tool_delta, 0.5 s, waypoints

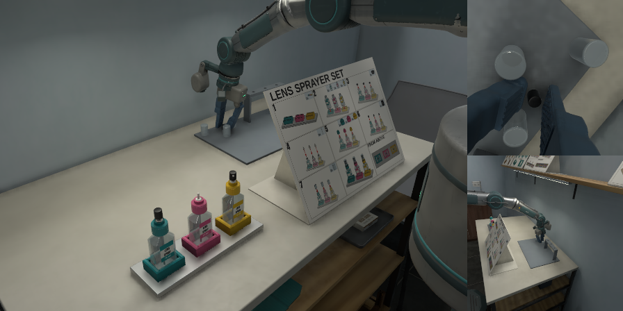R -44 504 1142, -18 98 10, -85 -20 48, 21. Base. Camera 532, 0 48 88, 100 1 0

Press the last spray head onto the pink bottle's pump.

R500498508500500500500 B500500500
